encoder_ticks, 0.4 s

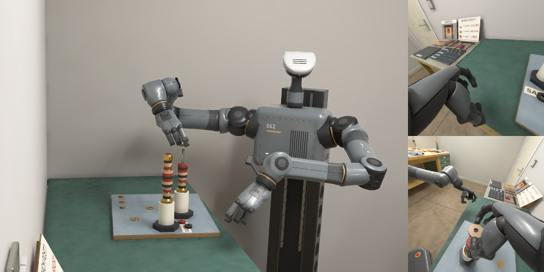R joints 43 81 -13 105 117 -83 9, 520 -258 268, -30 29 -91, 79 60 -7, 17, tips 18 23 107, 26 68 109, 6 45 63, -14 43 57. L joints 60 40 -55 94 53 -60 69, 670 0 91, -8 -42 -90, -100 5 7, 23, tips 17 -19 108, 26 -73 109, 6 -44 75, -13 -40 66. Torso joints 615. Camera 2174 550 648, -90 -40 -18, -41 91 4
2540,2973,1895,3244,3382,1101,2154,17,18,23,107,26,68,109,6,45,63,-14,43,57,2726,2509,1424,3118,2655,1360,2833,23,17,-19,108,26,-73,109,6,-44,75,-13,-40,66,615

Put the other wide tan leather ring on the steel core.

2531,2974,1898,3249,3384,1107,2150,16,18,22,106,26,65,108,6,45,66,-14,43,58,2726,2508,1423,3117,2655,1360,2833,23,17,-19,107,26,-72,109,6,-44,74,-13,-40,66,616
